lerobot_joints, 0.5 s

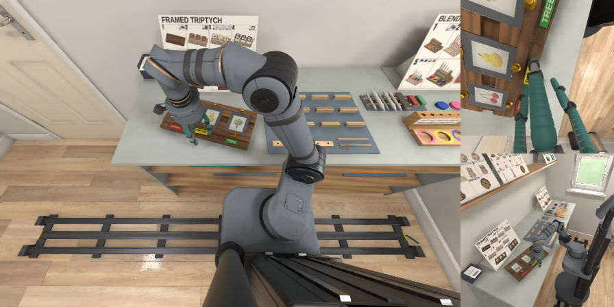R joints 21 -93 28 75 -34 95 90, 358 306 51, 9 -6 -99, -71 -71 -2, 65. Torso joints 549. Base. Camera 4 171 564, 47 1 -89, 3 -100 0
{"j1.pos": 21.3, "j2.pos": -93.1, "j3.pos": 28.3, "j4.pos": 74.6, "j5.pos": -34.5, "j6.pos": 94.6, "j7.pos": 89.8, "grip.pos": 51, "t1.pos": 549.1, "forward.pos": 0.0, "left.pos": 0.0, "turn_left.pos": 0.0}

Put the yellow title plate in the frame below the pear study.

{"j1.pos": 23.1, "j2.pos": -94.7, "j3.pos": 29.2, "j4.pos": 76.2, "j5.pos": -33.2, "j6.pos": 91.3, "j7.pos": 91.2, "grip.pos": 46, "t1.pos": 549.1, "forward.pos": 0.0, "left.pos": 0.2, "turn_left.pos": 0.0}
